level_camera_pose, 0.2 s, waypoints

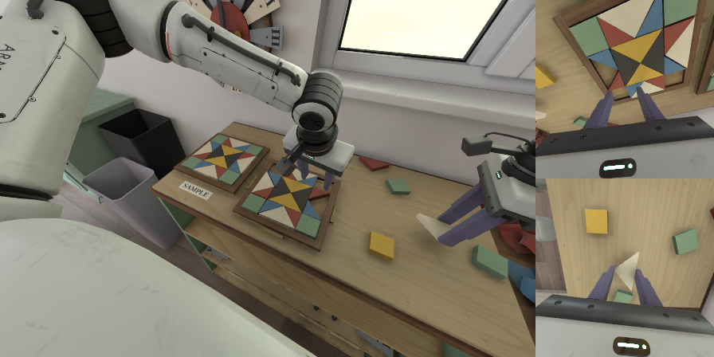R 386 352 187, 0 100 0, 54 0 84, 48. L 130 349 331, 23 92 30, -80 0 60, 55. Base. Head 27 46. Camera 424, 0 72 69, 100 0 0
R597588297500600500554500584048 L532587333523592530420500560055 B500500500 E500500

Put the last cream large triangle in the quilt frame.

R587588300500600500570500571043 L525587334525595521437500577059 E501500
